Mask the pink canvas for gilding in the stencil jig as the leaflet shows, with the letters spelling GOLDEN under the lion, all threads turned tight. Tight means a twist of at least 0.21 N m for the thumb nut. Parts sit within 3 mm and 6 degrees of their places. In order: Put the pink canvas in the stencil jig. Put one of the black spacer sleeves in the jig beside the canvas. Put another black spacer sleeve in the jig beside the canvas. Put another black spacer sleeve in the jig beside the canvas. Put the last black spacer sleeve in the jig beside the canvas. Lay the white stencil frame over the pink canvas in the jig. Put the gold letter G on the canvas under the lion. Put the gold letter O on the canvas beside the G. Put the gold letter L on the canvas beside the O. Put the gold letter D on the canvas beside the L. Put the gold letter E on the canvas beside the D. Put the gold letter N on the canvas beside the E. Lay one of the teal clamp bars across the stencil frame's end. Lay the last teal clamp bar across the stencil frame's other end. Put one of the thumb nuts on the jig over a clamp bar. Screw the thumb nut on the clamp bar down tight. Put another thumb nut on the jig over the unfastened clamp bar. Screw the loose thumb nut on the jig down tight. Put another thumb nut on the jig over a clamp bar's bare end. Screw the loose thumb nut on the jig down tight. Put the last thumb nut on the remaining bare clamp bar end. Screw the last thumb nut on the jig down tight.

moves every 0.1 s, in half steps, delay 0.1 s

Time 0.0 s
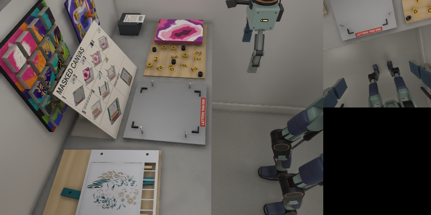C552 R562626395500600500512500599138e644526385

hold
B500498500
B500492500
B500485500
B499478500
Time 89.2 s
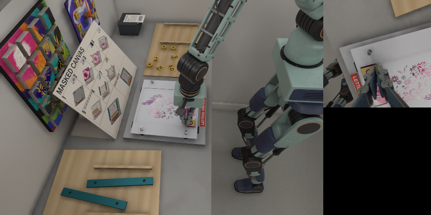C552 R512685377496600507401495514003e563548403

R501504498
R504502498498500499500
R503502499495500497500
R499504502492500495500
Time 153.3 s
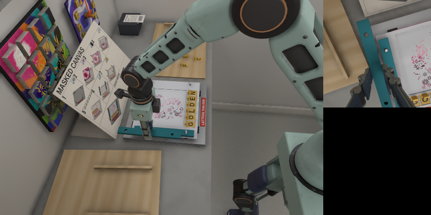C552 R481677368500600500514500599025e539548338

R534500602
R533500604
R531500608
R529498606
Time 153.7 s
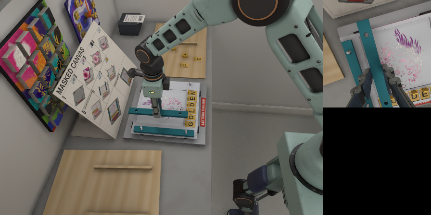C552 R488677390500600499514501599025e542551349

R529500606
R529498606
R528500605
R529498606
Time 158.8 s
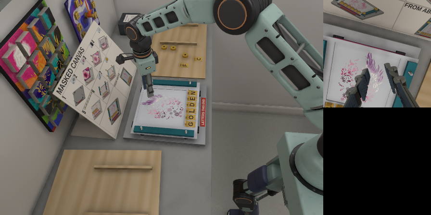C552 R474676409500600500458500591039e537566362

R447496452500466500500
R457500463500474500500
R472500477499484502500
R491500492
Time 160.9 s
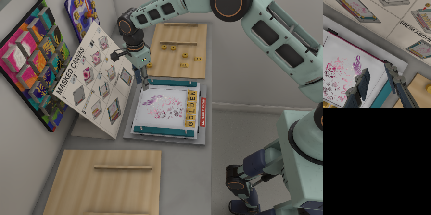C552 R471676424500600500440500580039e540569384

B495465500
B495464500
B495462499
B494461499
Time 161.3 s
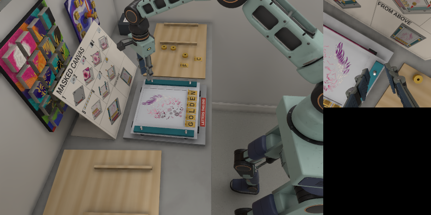C552 R475676439500600500440500580039e544569400

B494461500
B494461500
B495461500
B495461500
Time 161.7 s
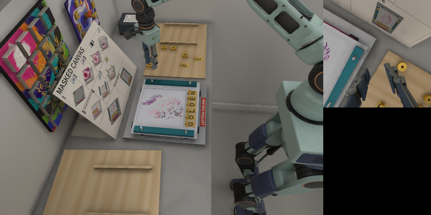C552 R480676456500600499440500580039e549569416

B495461500
B494462499
B494463499
B495464500
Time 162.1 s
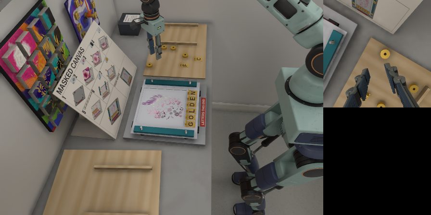C552 R485676472500600499440500580039e554569433

B496465500
B496467500
B495469500
B495471500
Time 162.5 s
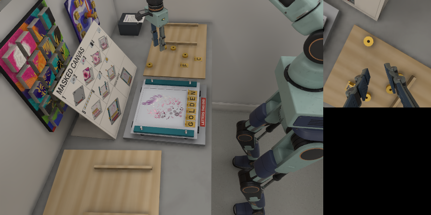C552 R489676487500600499440500580039e557569447

B496473499
B497475499
B497477500
B497481500
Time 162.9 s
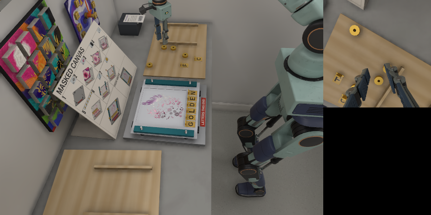C552 R492676498500600499440500580039e561569458

B498484500
B498487500
B499489500
B499492500
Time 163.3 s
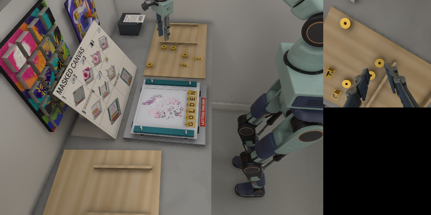C552 R494676505500600499440500580039e562569464

B499495500
hold
hold
hold
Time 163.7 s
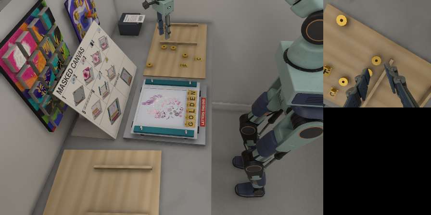C552 R495676506500600499440500580039e563569465

hold
R498518499
R495536497
R493548496
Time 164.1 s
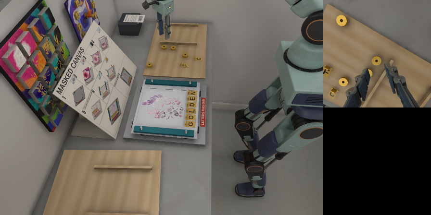C552 R494678506500600499440500580039e561571465

R495548497500498500500
R498544496
R497538498
R498532499
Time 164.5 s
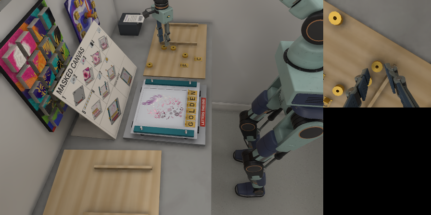C552 R493688505500600499440501580039e559576466

R501526498
R501516498
hold
hold
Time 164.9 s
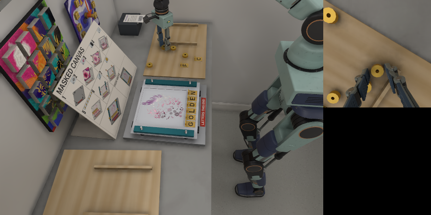C552 R493693505500600499440501580039e558578467

R500500500500500500481
R500500500
hold
hold
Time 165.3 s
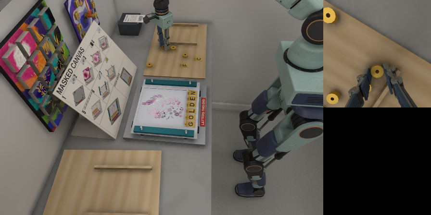C552 R493693505500600499440501580029e558578467

hold
hold
R500494500
R500472500
R500444496
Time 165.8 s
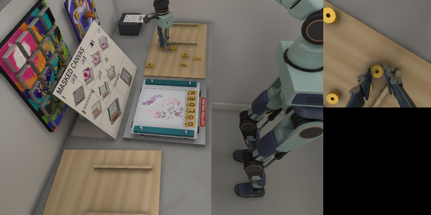C552 R493692505500600499440501580028e559577466

R496426476500492500500
R491428451500484500500
R483454423500476500500
R481482403500468500500
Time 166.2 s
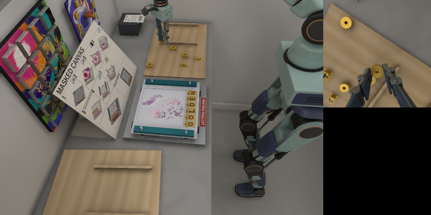C552 R492678498499600500434500575028e561566461

R479496392500464500500
R479498392498466499500
R480500390498466499500
R479500392500464500500
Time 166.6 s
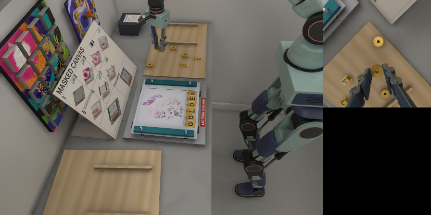C552 R487677475500600499417500555028e559561452

R480500390500466500500
R480500393498466499500
R478500393497466501500
R481500400499468502500
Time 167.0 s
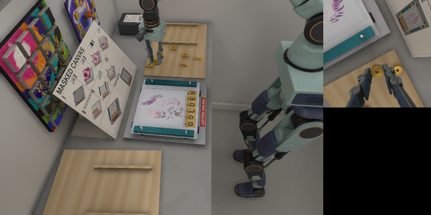C552 R482677451500600499405500531028e556560443

R486504418500474500500
R489508443500482500500
R494508472499490502500
R498502492
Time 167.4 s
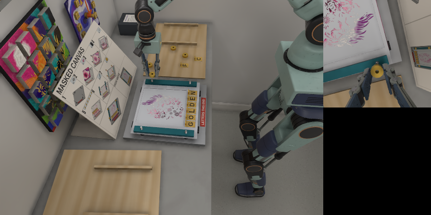C552 R479678435500600500401500514028e554561438

hold
hold
hold
hold
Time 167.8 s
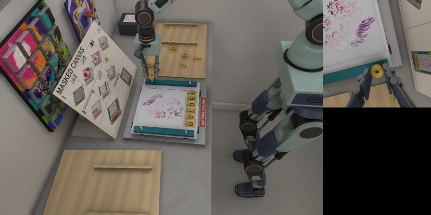C552 R479678435499600499401499514028e554561438

hold
R499502502501500498500
R497506501
R497508501501500498500
R498510499
R498510499
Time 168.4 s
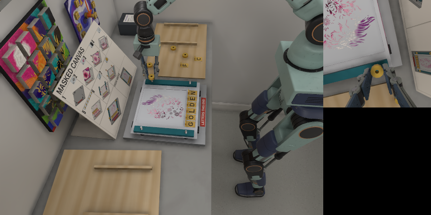C552 R479679436501600500401501514028e553562438

R500510500
R500508500
R500510500
R500508500
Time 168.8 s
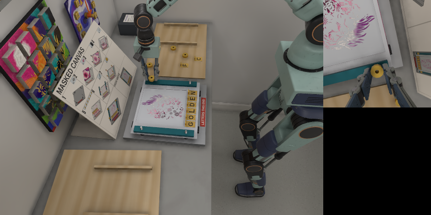C552 R479681435501600500401501514027e552563438

R500500500
hold
R500500500500500500492
hold
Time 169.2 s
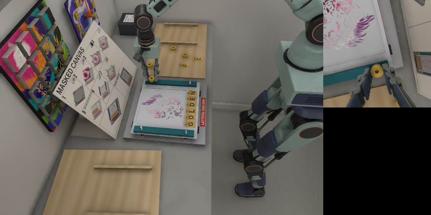C552 R479682435501600500401501514027e552563438

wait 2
R498500499500546500500
R498500499500592500500
R498500499501610498500
R498500499501610498500
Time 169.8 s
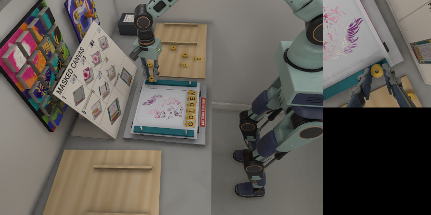C552 R479682435501600500416501554027e552563433

R498500499503610499500
R498500499502610501500
R497500501502612501500
R497500501502612501500
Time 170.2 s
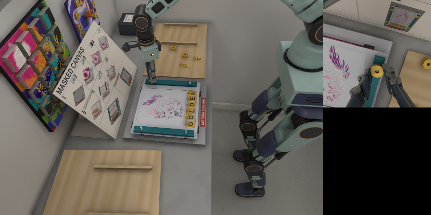C552 R479682435501600499484501599027e551562426

R497500501502610501500
R497498501503610499500
R499498502503612499500
R499498502503610499500
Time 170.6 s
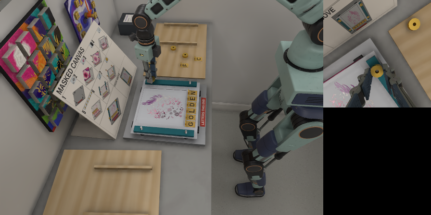C552 R479682435501600499562500579027e550562419

R499498502503612499500
R499498502503610499500
R499498502503612499500
R499498502503610499500
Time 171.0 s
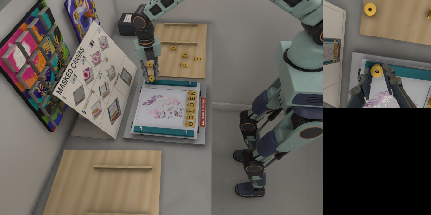C552 R479682435501600499600499507027e549564412

R499498502503610499500
R499498502503610499500
R501498503503610499500
R501498503503602499510
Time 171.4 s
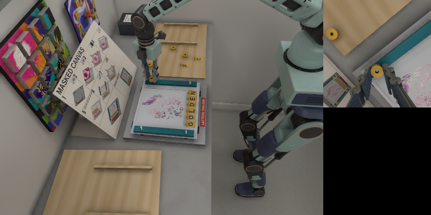C552 R479682435501600499573499431027e548566405

R501498503501566498509
R501498503501524498500
R501502498
R501502498502492501500
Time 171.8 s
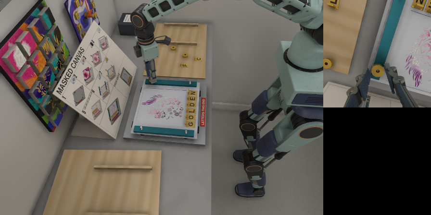C552 R479681436501600499540499408036e547568403

R501502498500454500500
R500500500500414500500
R500500500499396502500
R500500500497394501500
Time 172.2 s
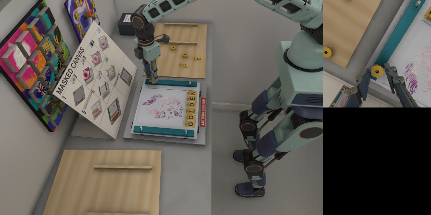C552 R479682435501600500575499433036e548565407

R502500501498392499500
R500500500500394500500
R500500500500392500500
R500500500498392499500
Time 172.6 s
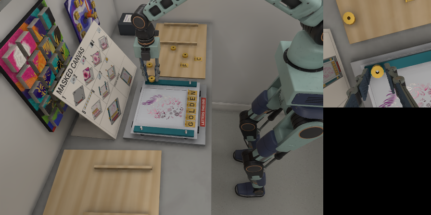C552 R479682435501600500600499508036e549563413

R500500500497392501500
R500500500497392501500
R500498500500394500500
R500500500500394500500
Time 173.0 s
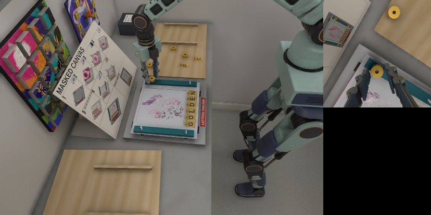C552 R479682435501600500563500578036e550562421

R500500500498394499500
R500500500497394501500
R500500500499394502500
R500500500500394500500
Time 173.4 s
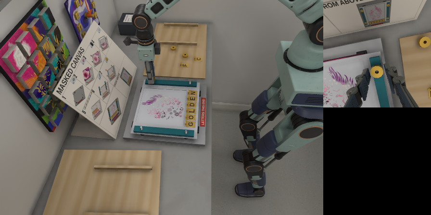C552 R479681435501600499488501599036e551562428

R500500500500392500500
R500502500498392499500
R500500500498392499500
R500500500498394499500
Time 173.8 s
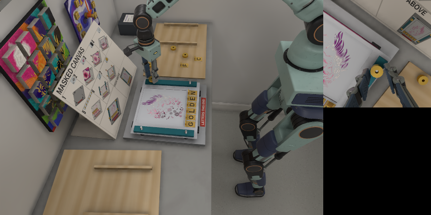C552 R479682435501600500420501560036e552563435

R500500500499394502500
R500500500499392502500
R500500500498392499500
R500502500498394499500
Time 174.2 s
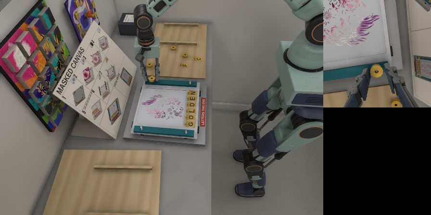C552 R479681435501600500401501484036e552565442

R500502500500392500500
R503500499499400502484
R501500498498438499500
R502500501
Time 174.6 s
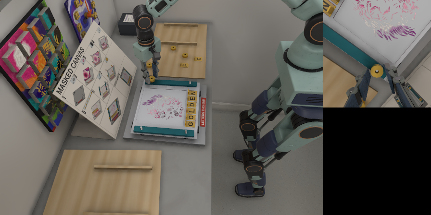C552 R479682435501600500438500421035e553567447

R500502500500498500500
hold
hold
hold
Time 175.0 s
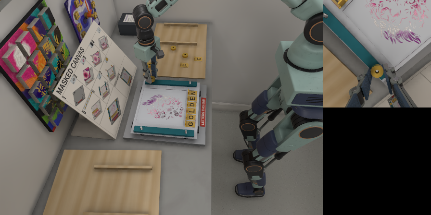C552 R479682435501600500441500419029e553567447

hold
R502502501500544500500
R502502501500588500500
R502502501503604499500
R502502501503604499500
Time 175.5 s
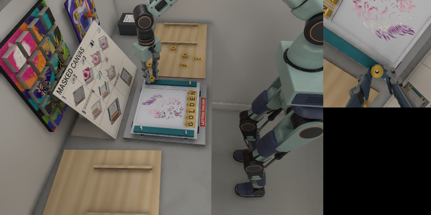C552 R479682435501600499414500450029e553565443

R502502501501604498500
R502500501501606498500
R502500501501606498500
R502500501501604498500
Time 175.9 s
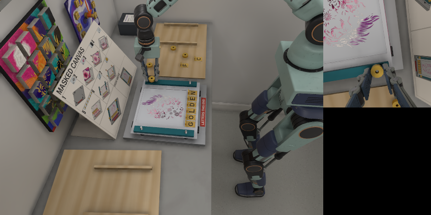C552 R479682435501600499403501525029e552563437

R502500501501604498500
R502500501501604498500
R502500501501604498500
R502500501501604498500
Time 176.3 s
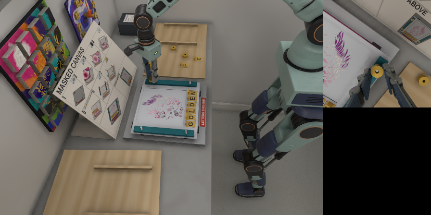C552 R479682435500600499449501586029e551562430

R502500501501606498500
R502500501501604498500
R502500501501604498500
R502500501501604498500
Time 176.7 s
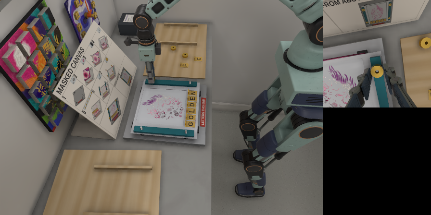C552 R479682435500600499524501597029e550562423

R502500501501604498500
R502500501501604498500
R502500501504606498500
R502500501504604498500
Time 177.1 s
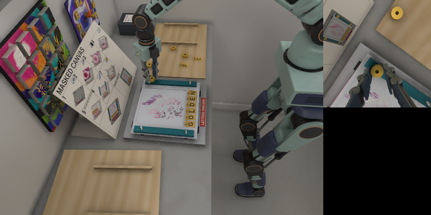C552 R479682435500600499586500551029e549563416

R502500501501602498500
R502500501501604498500
R502500501501604498500
R502500501501604498500
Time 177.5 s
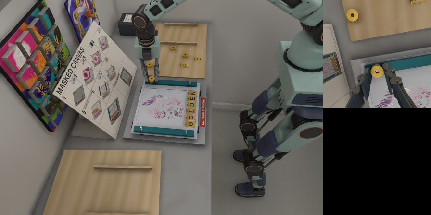C552 R479682435501600499597499476029e548564410

R502500501501604498500
R502500501501598498510
R502500501501562498507
R500500500501522498500
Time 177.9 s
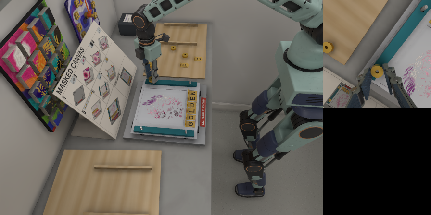C552 R479682436500600499557499418035e548566404

hold
R498500499500492500500
R500500500500454500500
R500498500500412500500
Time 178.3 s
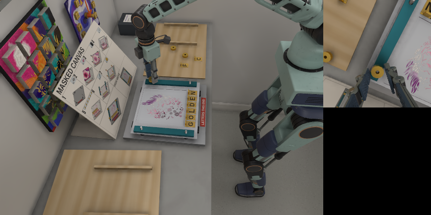C552 R479682435501600499558499419036e548566405

R498498499499394502500
R500500500499390502500
R500500500500390500500
R500500500500392500500
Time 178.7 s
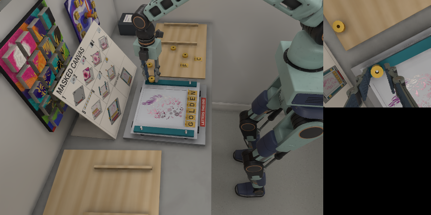C552 R479682435501600500599499484036e549564412

R500500500498390499500
R500500500498392499500
R500500500498390499500
R500500500499390502500
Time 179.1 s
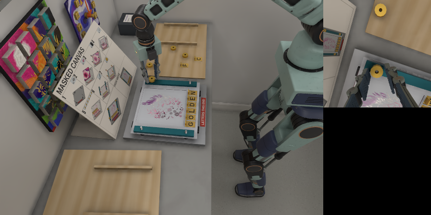C552 R479682435501600500579499562036e550562419

R500500500499392502500
R500500500498392499500
R500500500498390499500
R500500500498390499500
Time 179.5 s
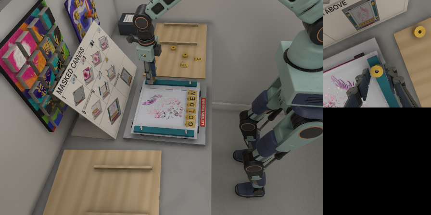C552 R479682435501600500508500600036e551562426

R500500500500392500500
R500502500499392502500
R500502500497390501500
R500500500498392499500
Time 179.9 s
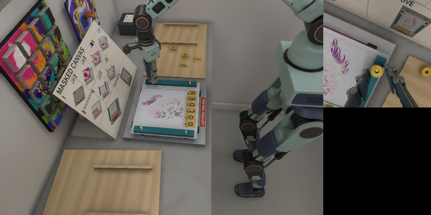C552 R479682435501600500433501574036e552563434

R500500500500390500500
R500500500500390500500
R502500501498390499500
R500500500497390501500
